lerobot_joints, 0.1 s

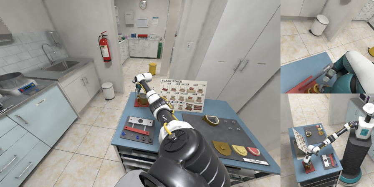R joints 41 44 51 38 -64 -1, 535 -633 1001, 3 9 -100, 91 -42 -1, 0, tips 15 36 124, 16 56 125, 6 45 63, -10 43 56, -22 42 51. Torso joints 442. Base. Head -51 38. Camera 47 -73 1558, 50 -61 -62, -77 -63 0
{"j1.pos": 41.1, "j2.pos": 44.2, "j3.pos": 51.5, "j4.pos": 37.9, "j5.pos": -63.9, "j6.pos": -0.6, "grip.pos": 0, "thumb_x.pos": 15.4, "thumb_y.pos": 36.0, "thumb_z.pos": 124.1, "index_x.pos": 16.4, "index_y.pos": 55.9, "index_z.pos": 125.4, "middle_x.pos": 6.3, "middle_y.pos": 45.0, "middle_z.pos": 62.6, "ring_x.pos": -10.0, "ring_y.pos": 43.2, "ring_z.pos": 55.7, "little_x.pos": -21.9, "little_y.pos": 41.7, "little_z.pos": 51.0, "t1.pos": 442.3, "forward.pos": 0.0, "left.pos": 0.0, "turn_left.pos": 0.0, "pan.pos": -50.6, "tilt.pos": 38.0}

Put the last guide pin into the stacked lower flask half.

{"j1.pos": 41.9, "j2.pos": 43.7, "j3.pos": 48.9, "j4.pos": 38.0, "j5.pos": -62.8, "j6.pos": -2.0, "grip.pos": 0, "thumb_x.pos": 17.6, "thumb_y.pos": 47.0, "thumb_z.pos": 120.8, "index_x.pos": 18.0, "index_y.pos": 45.5, "index_z.pos": 121.3, "middle_x.pos": 6.3, "middle_y.pos": 44.9, "middle_z.pos": 62.4, "ring_x.pos": -10.1, "ring_y.pos": 43.5, "ring_z.pos": 55.5, "little_x.pos": -21.5, "little_y.pos": 41.7, "little_z.pos": 51.0, "t1.pos": 442.3, "forward.pos": 0.0, "left.pos": 0.0, "turn_left.pos": 0.0, "pan.pos": -50.6, "tilt.pos": 38.0}
